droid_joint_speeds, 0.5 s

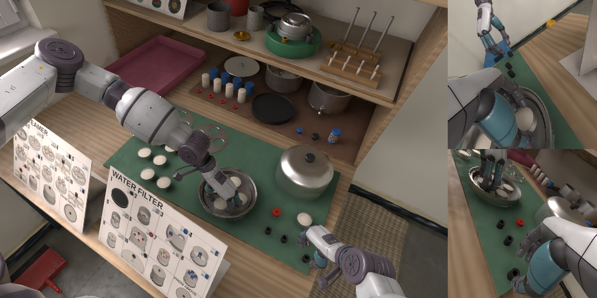R joints 74 78 -75 107 93 -36 -27, 602 -387 73, -1 0 -100, 67 74 0, 39, tips 21 28 153, 34 88 155, 9 88 154. L joints 108 32 -116 106 85 -28 -13, 590 -54 53, 1 1 -100, -10 100 1, 46, tips 21 -23 153, 34 -88 155, 8 -89 155. Torso joints 483. Base. Camera 201 -303 926, 53 34 -77, 58 -82 3

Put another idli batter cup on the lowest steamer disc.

[-0.07, -0.03, -0.01, -0.06, 0.04, 0.07, -0.08, 0.75, 0.000, 0.009, 0.000, 0.000, -0.010, 0.002, 0.000, -0.011, 0.000, -0.01, 0.00, 0.00, -0.01, 0.00, 0.00, 0.00, 0.73, -0.005, 0.030, 0.005, 0.002, -0.012, 0.002, 0.000, -0.014, 0.004, 0.000, 0.000, 0.000, 0.000]
